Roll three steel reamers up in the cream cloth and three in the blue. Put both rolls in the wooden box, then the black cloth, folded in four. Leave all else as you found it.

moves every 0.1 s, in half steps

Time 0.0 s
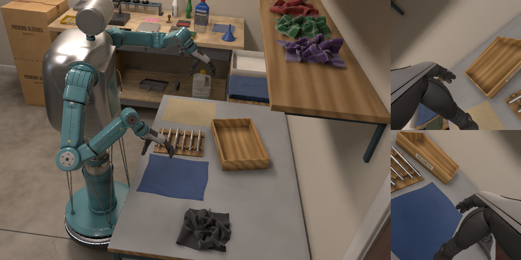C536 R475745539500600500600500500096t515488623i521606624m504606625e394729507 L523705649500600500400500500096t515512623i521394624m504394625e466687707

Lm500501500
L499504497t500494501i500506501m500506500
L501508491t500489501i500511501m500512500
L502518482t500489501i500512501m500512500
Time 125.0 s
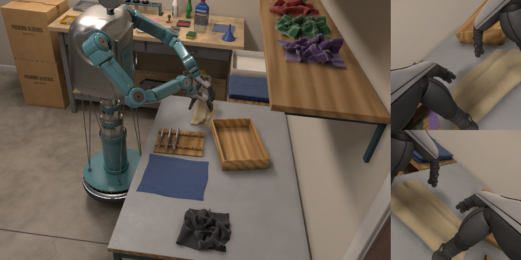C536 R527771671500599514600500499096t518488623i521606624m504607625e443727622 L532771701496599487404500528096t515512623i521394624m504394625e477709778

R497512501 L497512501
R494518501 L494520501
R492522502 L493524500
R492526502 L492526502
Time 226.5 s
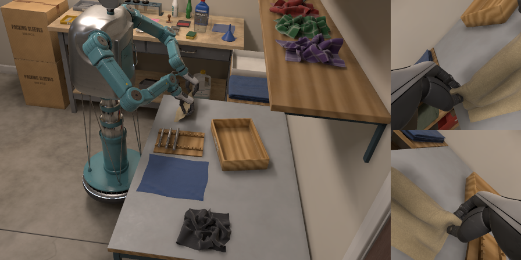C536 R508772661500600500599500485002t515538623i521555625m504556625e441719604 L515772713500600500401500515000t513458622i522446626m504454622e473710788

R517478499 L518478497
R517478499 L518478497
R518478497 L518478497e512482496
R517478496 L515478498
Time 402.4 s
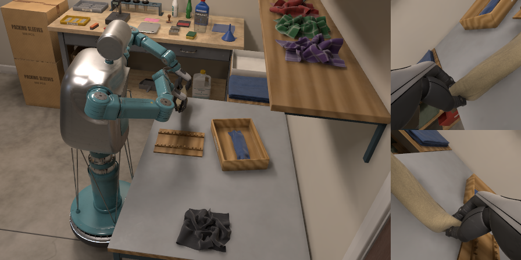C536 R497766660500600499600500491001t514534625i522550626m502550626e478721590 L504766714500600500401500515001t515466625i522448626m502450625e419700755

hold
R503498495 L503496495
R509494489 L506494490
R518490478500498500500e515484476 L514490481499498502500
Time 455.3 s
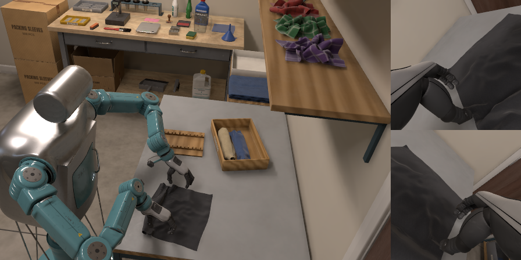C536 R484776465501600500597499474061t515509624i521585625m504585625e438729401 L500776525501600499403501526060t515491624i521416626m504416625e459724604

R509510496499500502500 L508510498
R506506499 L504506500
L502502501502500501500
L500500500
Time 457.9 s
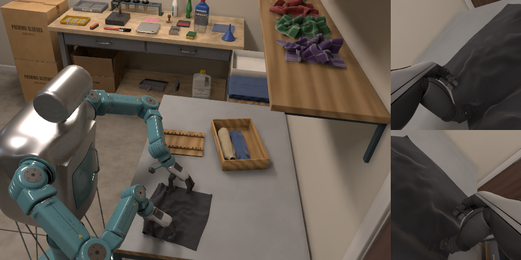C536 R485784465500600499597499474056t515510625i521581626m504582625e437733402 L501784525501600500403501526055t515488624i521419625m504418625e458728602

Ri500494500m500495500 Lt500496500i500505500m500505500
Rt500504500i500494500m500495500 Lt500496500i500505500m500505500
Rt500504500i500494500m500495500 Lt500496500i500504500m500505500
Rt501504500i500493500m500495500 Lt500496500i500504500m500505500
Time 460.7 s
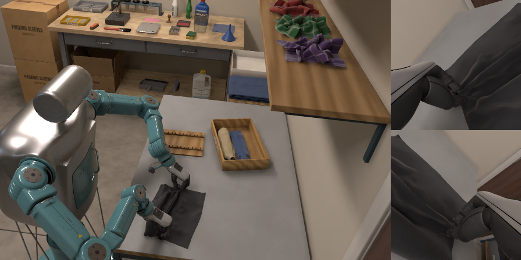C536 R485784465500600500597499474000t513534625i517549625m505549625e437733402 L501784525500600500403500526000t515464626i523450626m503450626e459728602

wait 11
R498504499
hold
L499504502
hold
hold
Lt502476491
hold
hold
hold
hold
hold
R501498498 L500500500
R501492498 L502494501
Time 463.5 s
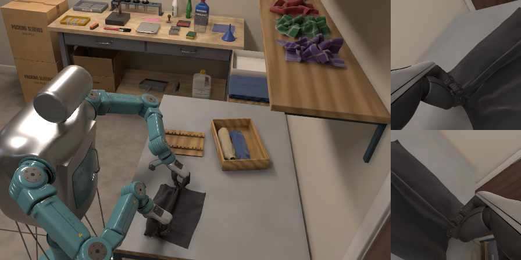C536 R485780465500600500597500474000t513534625i517549625m505549625e438730401 L501780525500600500403500526000t514463625i523450625m503450626e459726603

R503468499500500500500 L503466499
R503464499 L503464499t503476491m501508496e508478503
R503460499498500499500 L501460498
R503456499 L503456499498500499500
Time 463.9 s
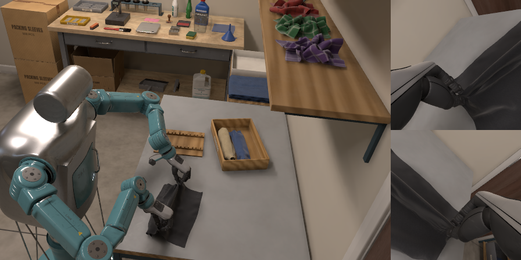C536 R486773465500600500597500474000t513534625i517549625m505549625e440726401 L502773525500600500403500526000t514463625i523450625m503450626e461722603

R503452499499500497500 L503452499499500497500
R503450499499500497500 L503450499499500497500
R504448498498500496500 L504448500499500497500
R503448499498500496500 L504448500498500496500
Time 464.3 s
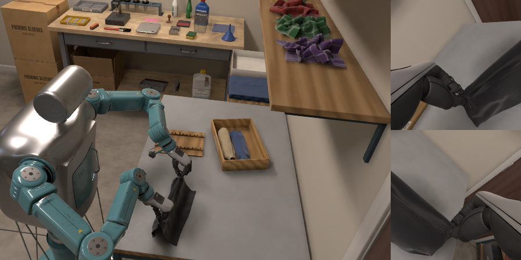C536 R487761464503600499597497474000t513534625i517549625m505549625e442722401 L503761525502600499403503526000t514463625i523450625m503450626e462718604

R503450499e511470497 L504450500499500494500
R501456498499500497500 L503456499
R502462497499500497500 L503462499499500497500
R504468498499500497500 L503468499499500497500e504480500
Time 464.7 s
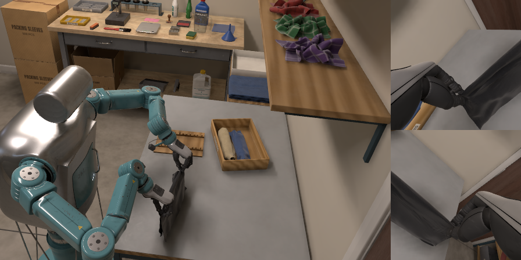C536 R487751464505600498596494474000t513534625i517549625m505549625e443717401 L503751524505600498404506526000t514463625i523450625m503450626e463714604

R503476499499500497500 L502476501
R500484500 L502486501
L500492500
hold
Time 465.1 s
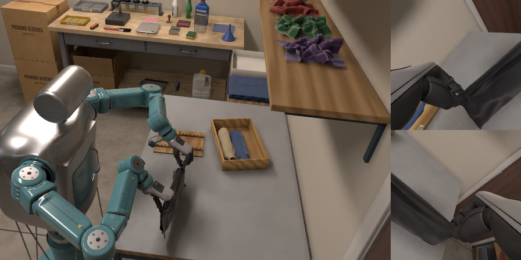C536 R488747464507600498596493474000t513534625i517549625m505549625e444715401 L504747525506600498404507526000t514463625i523450625m503450626e463712604

L500500500
hold
hold
hold
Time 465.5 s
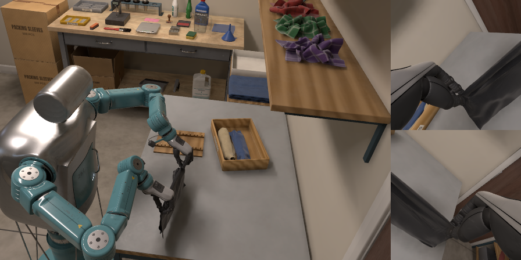C536 R488747464506600498596493474000t513534625i517549625m505549625e444715401 L504747525506600498404507526000t514463625i523450625m503450626e463712604

hold
hold
hold
hold
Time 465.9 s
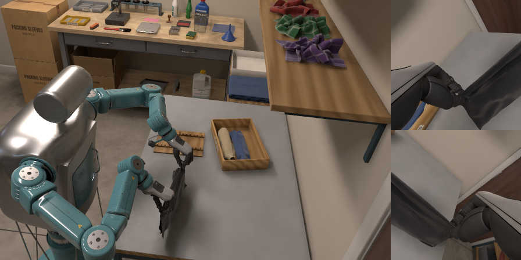C536 R488747464506600498596493474000t513534625i517549625m505549625e444715401 L504747525506600498404506526000t514463625i523450625m503450626e463712604

hold
hold
hold
hold
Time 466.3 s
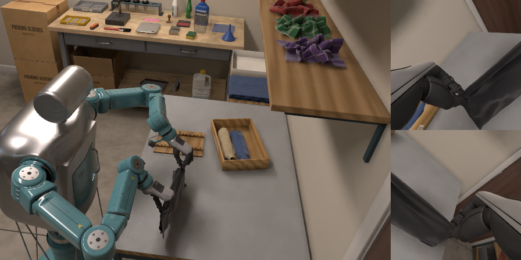C536 R488747464506600498596493474000t513534625i517549625m505549625e444715401 L504747525506600498404506526000t514463625i523450625m503450626e463712604

hold
R498500503500502500500e503492502 L501500503501502498500
R493500507501504498500e507486507 L503500507499504497500
R486500515499508497500e514480516 L504502512498508499500
R481500523499512497500e521478527 L507502516499512497500i497513494
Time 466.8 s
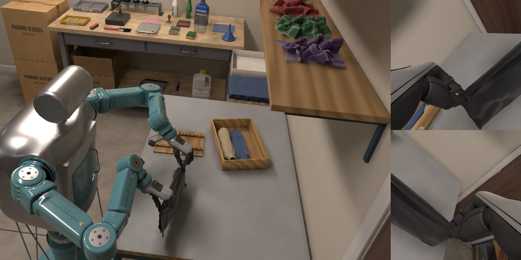C536 R486748465507600498595492471000t513534625i517549625m505549625e446713403 L504748526507600498405508529000t514463625i523450625m503450626e462712606

R476500532499516497500e528476538 L509500520499516497500
R471502536499518497500e531474552 L508502521499518497500
R466502543497520498500e536460560 L511502523498522496500i496512495
R464502546497522498500e536436574 L511502523498524496500m502508496
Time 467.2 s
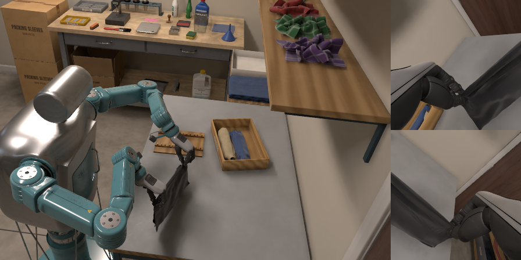C536 R480748473509599496591490459000t513534625i517549625m505549625e452707413 L506748530509599496410510542000t514463625i523450625m503450626e457711612

R465502549498526496500e533424584 L510502525498524496500
R464502551498526496500e526426591 L510504525498524496500i499514494
R464504551498526496500e517434598 L511504523496524495500
R464504551497526498500e510452593 L511504521498526496500
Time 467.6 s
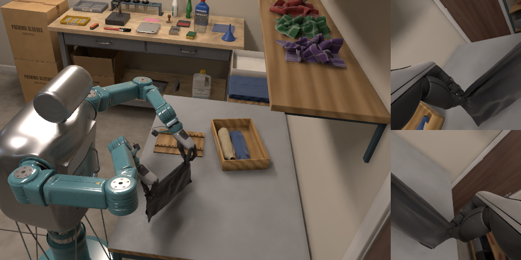C536 R473749484511599492581486443000t513534625i517549625m505549625e458691432 L508749535511599492419513557000t514463625i522450626m504450626e451710618

R468502548498524499500e501466593 L510504518498524496500
R472504546498522499500e497472581 L509504515497522498500
R475504541499520497500e495482570 L507504511497520498500
R478504536498516499500e493490561 L506504509498518499500
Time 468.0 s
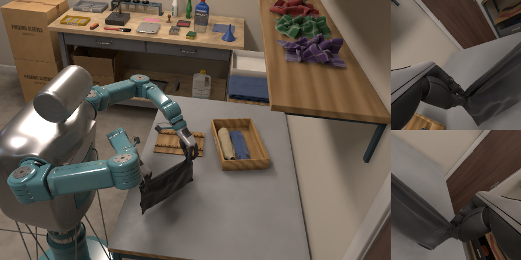C536 R466749493512599488570484430000t513534625i517549625m505549625e457685450 L510749538512599488430516569000t514462625i522450626m504450626e448709621

R483506527498512499500e493492545 L506506506498514499500
R489506517500510500500e494498532 L506506501498510499500
R498508503500508500500 L509510494500506500500
R507512493502506501500 L513512482502506501500
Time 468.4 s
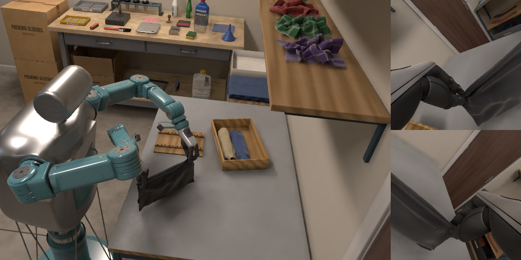C536 R464751497511598486564483425000t513534625i517549625m505549625e456685457 L512751538511598487436517575000t514462625i522450626m504450626e448710621

R516516482e506518478 L521516473
R521520473503502502500e510526461 L527520467502504501500
R524522468503502502500e509532459 L528524463503502502500
R527524465502502504500e508532453 L528524463505502503500
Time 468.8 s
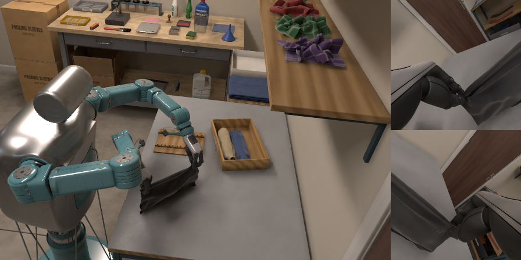C536 R468755492509599488562485423000t513534625i517549625m505549625e458690450 L517755531509599488438515577000t514462625i522450626m504450626e455712614

R527524465504502505500e506530449 L529524464505500503500
R526526466505500503500e502520454 L528524466505500503500
R527528465507500504500e499500460 L528526466507500504500
R529530464509500505500e496486460 L528528466507500504500
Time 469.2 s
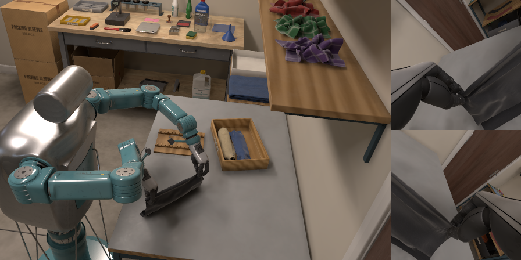C536 R474761485506599492562490422000t513534625i517549625m505549625e459694440 L523761524506600492438510578000t514462625i522450626m504450626e462715604

R529528464509500505500e496492457 L528530466509500505500
R528528466509500505500e496504457 L528530466509500505500
R526530466509500508500 L528530466509500505500
R526532466509500508500 L528530466510500506500
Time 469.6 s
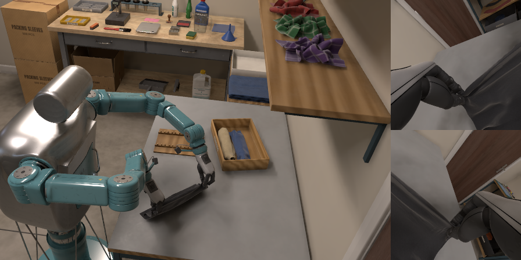C536 R480767478501600498562498422000t513534625i517549625m505549625e458694431 L529767517501600498437502578000t514462625i522450626m504450626e468716593

R526532466509500508500e492526453 L527532467510500506500
R527530467510500506500 L526532469510500506500
R523530470512500507500 L523530470509500508500
R521528473509500508500 L521526473509500508500
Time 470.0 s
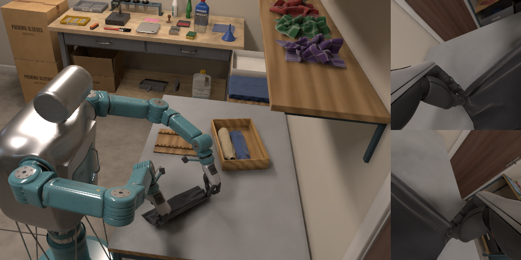C536 R484773472496600504562506422000t513534625i517549625m505549625e456699422 L533773511496600505438494578000t514462625i522450626m504450626e472718579

R520526475509500508500 L519526477510500506500
R518526478510500506500 L518526478510500506500
R515526479510500506500 L518526478509500505500
R513524482509500505500 L516524482509498505500
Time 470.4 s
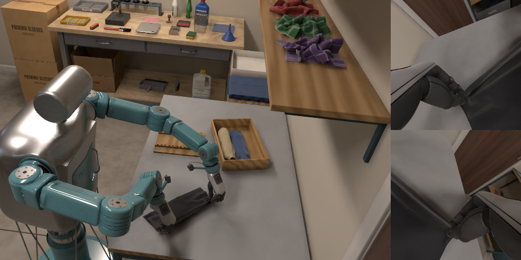C536 R489779466489599512562516423000t513534625i517549625m505549625e454702416 L537779506489599512439484577000t514462625i522450626m504450626e474718564

R511518486507500504500 L511518486507498504500
R508512491505500503500 L508510491505500503500
L505506496
hold
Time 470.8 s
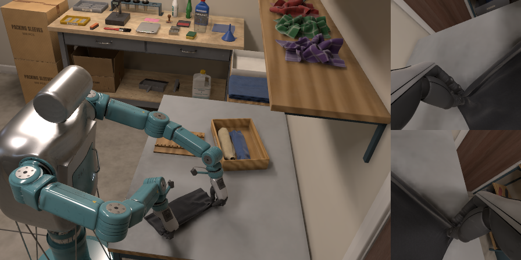C536 R490782464487598516561521424000t513534625i517549625m505549625e453704414 L539782504487598516439479576000t514462625i522450626m504450626e474718555

R500500500
hold
Li498513494
R497500501497500498500t504514495i503492497m499501499 L500500500497500498500t502486494i498505497m501500498
R496500500493500496500t503499499i503508501m499513501 L501500498494500494500t501503498i499489501m500488500
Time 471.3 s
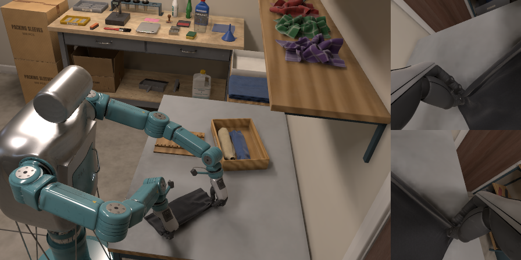C536 R490782464488598515561520423000t513534625i518549625m504549625e453704414 L539782504487598515439480576000t515462625i523450625m504450626e474718556

R499500497494500494500t502488499i502521501m500517500 L504500498493500493500t501515499i499481501m500480500
R503500495494500494500t501487499i501524501m500520500 L505500496491500495500t501519500i499480500m500484499
R508500491491500495500i501518499m500513500 L507500493491500495500i499486499m500488500
R508500491491500495500 L506502490494500494500t500506500i499494499
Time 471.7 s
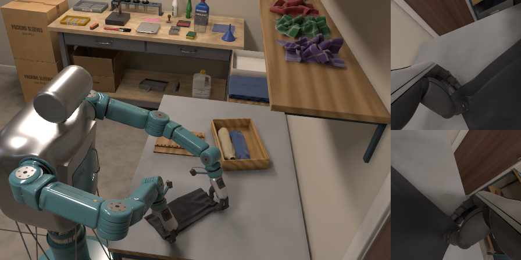C536 R491782463492599510562513423033t515522624i521570626m504571625e454704416 L540782503492599510438487577033t515478624i521429626m504430625e474720559

R507500493493500493500t500499500 L506502490494500494500
R507500493493500493500t500500501 L506500490493500493500
R508500491491500495500 L508498491491500495500
R508500491491500495500 L508500491491500495500
